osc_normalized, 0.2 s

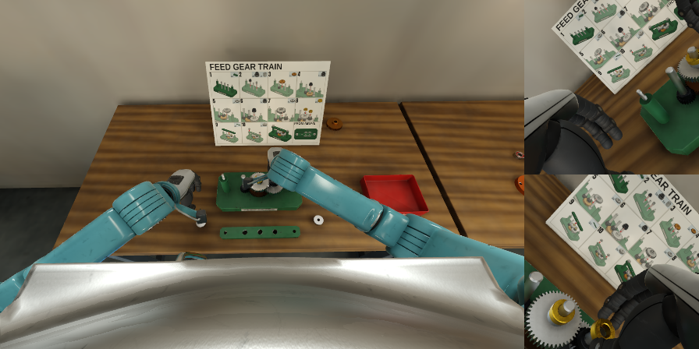R 413 -43 132, 0 0 -100, 100 0 0, 20, tips 15 29 124, 24 64 125, 6 64 125. L 325 181 164, 0 0 -100, -100 -1 0, 38, tips 15 -20 124, 24 -73 125, 6 -74 125. Base. Camera 85 -1 696, 50 -1 -87, -1 -100 0

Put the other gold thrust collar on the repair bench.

[-0.013, -0.035, 0.157, 0.000, 0.000, 0.000, 0.88, 0.000, 0.000, 0.000, 0.000, 0.000, 0.000, 0.000, 0.000, 0.000, 0.061, -0.128, -0.003, 0.000, 0.000, 0.000, 0.21, 0.000, 0.000, 0.000, 0.000, 0.000, 0.000, 0.000, 0.000, 0.000, 0.000, 0.000, 0.000]
